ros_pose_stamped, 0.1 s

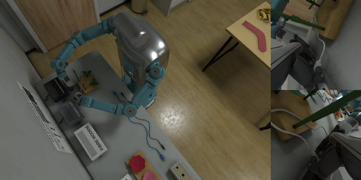R 607 -134 842, 33 3 -94, -21 98 -4, 3, tips 20 35 107, 19 59 108, 6 46 63. L 611 -5 843, 44 -7 -89, 12 99 -2, 5, tips 21 -33 107, 19 -60 108, 6 -45 63. Base. Camera 584 560 2182, -27 -27 -93, -80 60 6
right_pose: {position: {x: 0.6070, y: -0.1339, z: 0.8415}, orientation: {x: -0.108, y: 0.980, z: -0.004, w: 0.170}}
right_gripper: {position: 0.0025}
right_thumb: {thumb_x: 0.0202, thumb_y: 0.0346, thumb_z: 0.1066}
right_index: {index_x: 0.0187, index_y: 0.0588, index_z: 0.1084}
right_middle: {middle_x: 0.0064, middle_y: 0.0456, middle_z: 0.0628}
left_pose: {position: {x: 0.6111, y: -0.0048, z: 0.8434}, orientation: {x: 0.057, y: 0.971, z: -0.024, w: 0.231}}
left_gripper: {position: 0.0046}
left_thumb: {thumb_x: 0.0206, thumb_y: -0.0325, thumb_z: 0.1067}
left_index: {index_x: 0.0188, index_y: -0.0596, index_z: 0.1082}
left_middle: {middle_x: 0.0063, middle_y: -0.0447, middle_z: 0.0629}
base: {forward: 0.0000, left: 0.0000, turn_left: 0.000}

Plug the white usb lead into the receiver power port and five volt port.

right_pose: {position: {x: 0.6137, y: -0.1345, z: 0.8414}, orientation: {x: -0.105, y: 0.979, z: -0.005, w: 0.173}}
right_gripper: {position: 0.0000}
right_thumb: {thumb_x: 0.0205, thumb_y: 0.0584, thumb_z: 0.0907}
right_index: {index_x: 0.0233, index_y: 0.0366, index_z: 0.0914}
right_middle: {middle_x: 0.0064, middle_y: 0.0456, middle_z: 0.0624}
left_pose: {position: {x: 0.6174, y: -0.0028, z: 0.8421}, orientation: {x: 0.054, y: 0.971, z: -0.024, w: 0.230}}
left_gripper: {position: 0.0000}
left_thumb: {thumb_x: 0.0198, thumb_y: -0.0553, thumb_z: 0.0918}
left_index: {index_x: 0.0230, index_y: -0.0376, index_z: 0.0923}
left_middle: {middle_x: 0.0063, middle_y: -0.0452, middle_z: 0.0626}
base: {forward: -0.0001, left: 0.0000, turn_left: 0.000}
